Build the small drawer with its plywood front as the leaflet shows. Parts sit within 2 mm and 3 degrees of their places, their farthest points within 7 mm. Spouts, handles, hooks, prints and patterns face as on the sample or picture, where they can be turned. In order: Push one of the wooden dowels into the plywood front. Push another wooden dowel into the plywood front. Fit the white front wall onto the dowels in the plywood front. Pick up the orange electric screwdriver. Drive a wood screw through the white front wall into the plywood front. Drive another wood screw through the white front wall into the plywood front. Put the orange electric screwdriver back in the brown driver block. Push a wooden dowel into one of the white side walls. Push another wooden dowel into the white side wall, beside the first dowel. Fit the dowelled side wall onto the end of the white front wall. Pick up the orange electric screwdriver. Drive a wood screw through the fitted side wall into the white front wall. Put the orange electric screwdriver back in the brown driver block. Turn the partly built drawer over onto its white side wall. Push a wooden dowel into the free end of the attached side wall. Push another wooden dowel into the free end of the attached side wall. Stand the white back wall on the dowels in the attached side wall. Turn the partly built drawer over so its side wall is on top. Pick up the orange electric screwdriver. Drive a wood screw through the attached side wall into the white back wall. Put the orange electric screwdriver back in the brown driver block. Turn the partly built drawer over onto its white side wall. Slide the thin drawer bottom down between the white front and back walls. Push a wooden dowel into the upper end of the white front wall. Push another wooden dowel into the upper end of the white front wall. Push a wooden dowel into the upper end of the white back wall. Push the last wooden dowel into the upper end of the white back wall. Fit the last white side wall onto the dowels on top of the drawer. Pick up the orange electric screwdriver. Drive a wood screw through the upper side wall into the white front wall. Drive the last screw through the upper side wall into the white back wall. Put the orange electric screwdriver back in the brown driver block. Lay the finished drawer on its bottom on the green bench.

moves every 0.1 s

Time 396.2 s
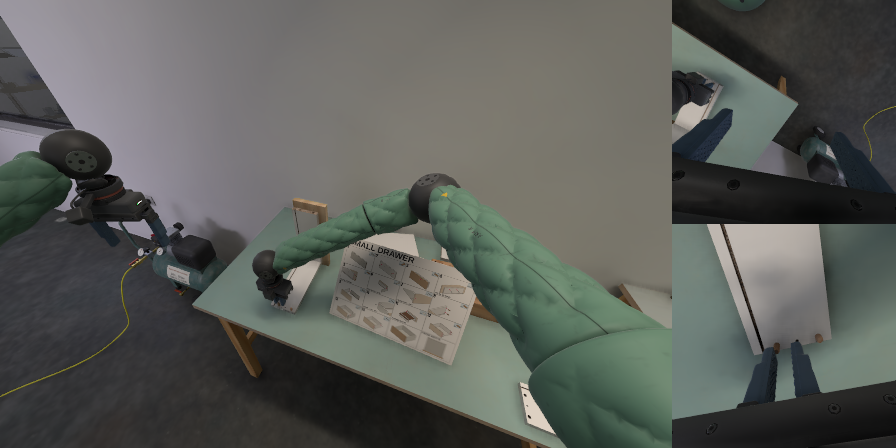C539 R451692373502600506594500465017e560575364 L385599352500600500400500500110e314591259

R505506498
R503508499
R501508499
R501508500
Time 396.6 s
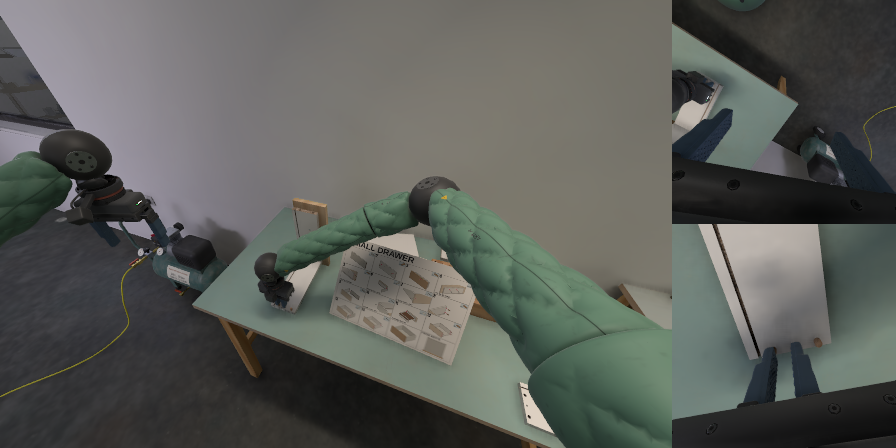C539 R451695373502600506594500465017e561577364 L385599352500600500400500500110e314591260

R502508499
R502507499
hold
hold
R502498499e493500500
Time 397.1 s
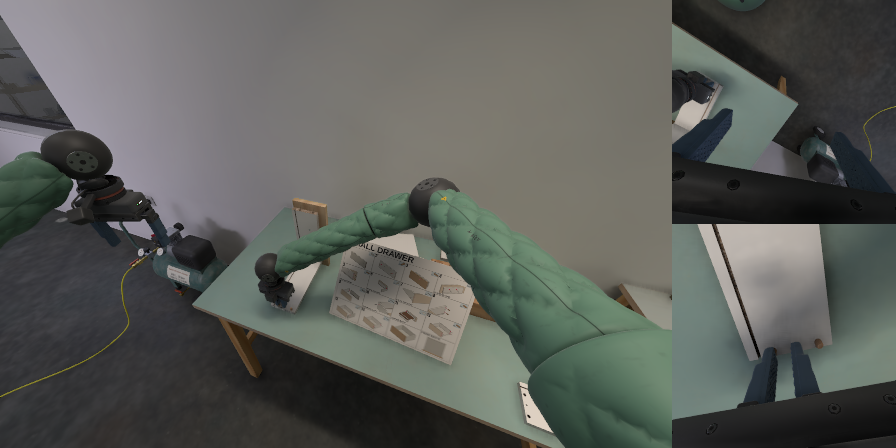C539 R451695374502600506594500465017e560577364 L385600353500600500400500500110e314591260

R501490498
R500479498
R501471497
R501472497
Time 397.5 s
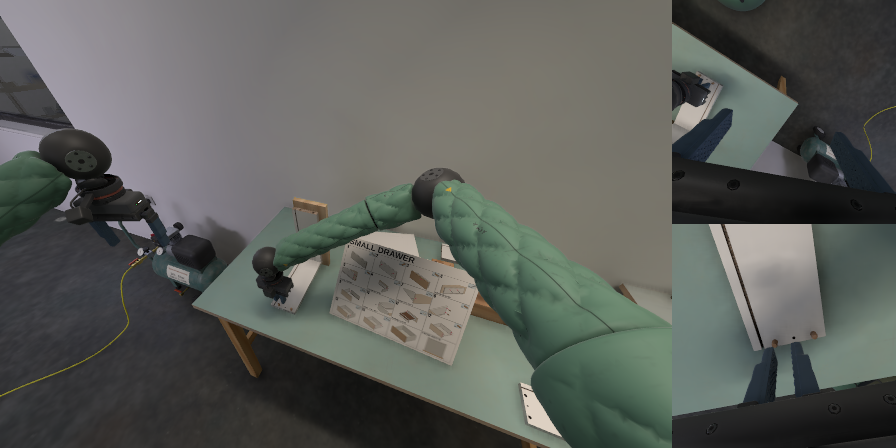C539 R452688372502600506594500465017e562572364 L385599352500600500400500500110e314591259

R501480497
R500489498
hold
hold
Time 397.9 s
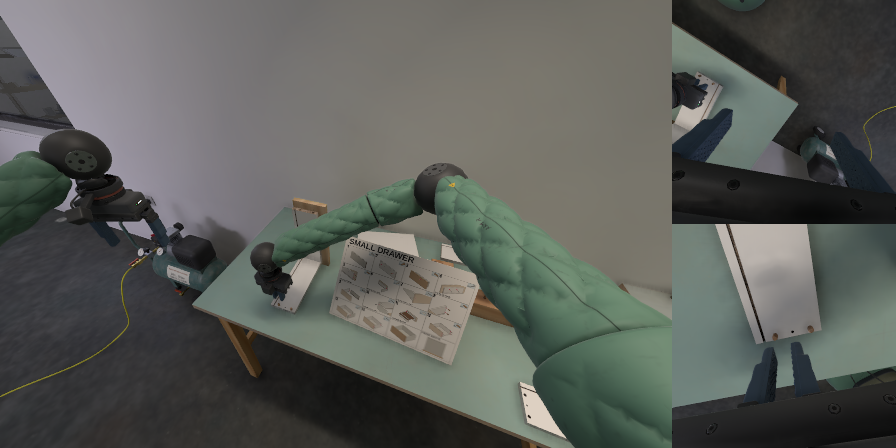C539 R451683372502600506594500465017e562569365 L385599352500600500400500500110e314591260

hold
hold
B503502500
B509507500
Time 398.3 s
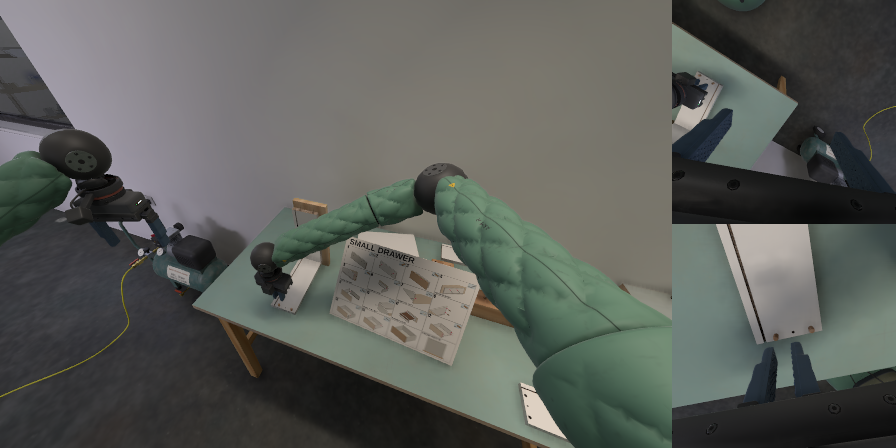C539 R451683373502600506594500465017e562569365 L385599352500600500400500500110e314591260

B515512500
B521516500
B526519500
B529522500
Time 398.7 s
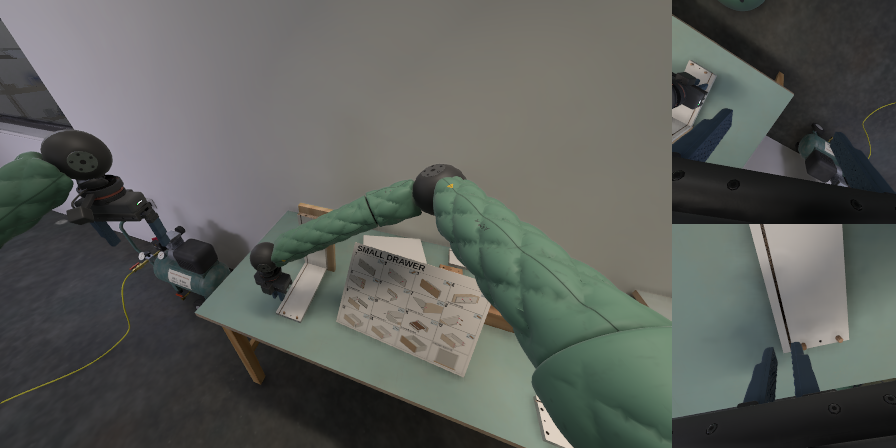C539 R451684373502600506594500465017e561570366 L384600353500600500400500500110e313591260

B530523499
B531523499
B530523500
B527521500
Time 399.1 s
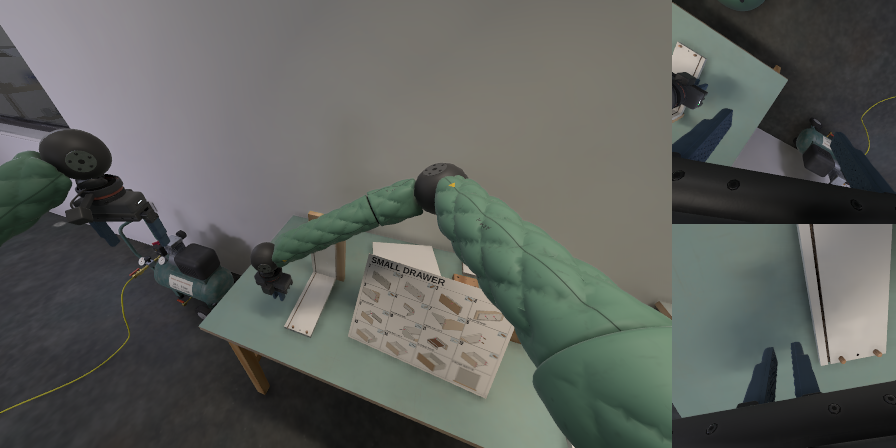C539 R451684372502600506594500465017e564569363 L385599352500600500400500500110e315591257

B524518500
B519514500
B512509500
B506504500
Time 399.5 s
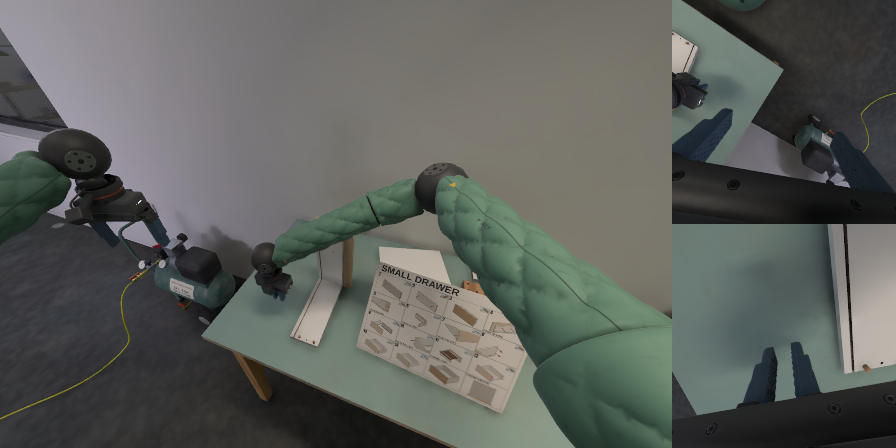C539 R452684371502600505594500465017e564569363 L386600351500600500400500500110e315590258

hold
hold
R501499499
hold
